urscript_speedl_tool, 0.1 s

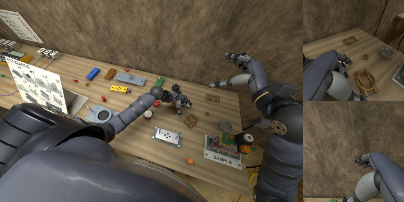R 235 265 292, -53 53 66, 50 -43 75, 96, tips 15 -12 123, 21 106 124, 4 106 125, -13 107 122, -28 104 102. L 201 587 311, 48 73 -48, -70 -1 -72, 61, tips 15 5 124, 15 -99 125, 6 -43 74, -10 -40 66, -21 -39 60. Base. Camera 678, 0 84 54, 100 0 0

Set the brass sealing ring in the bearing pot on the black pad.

speedl(in_tool([0.000, 0.000, 0.000, 0.00, 0.00, 0.00]), a=5) # right
rq_move(0) # right
set_thumb([0.000, 0.000, 0.000]) # right
set_index([0.000, 0.000, 0.000]) # right
set_middle([0.000, 0.000, 0.000]) # right
set_ring([0.000, 0.000, 0.000]) # right
set_little([0.000, 0.000, 0.000]) # right
speedl(in_tool([-0.004, -0.043, 0.135, -0.03, 0.18, 0.09]), a=5) # left
rq_move(92) # left
set_thumb([0.000, 0.000, 0.000]) # left
set_index([0.000, 0.000, 0.000]) # left
set_middle([0.000, 0.000, 0.000]) # left
set_ring([0.000, 0.000, 0.000]) # left
set_little([0.000, 0.000, 0.000]) # left
set_base([0.000, 0.000, 0.00])
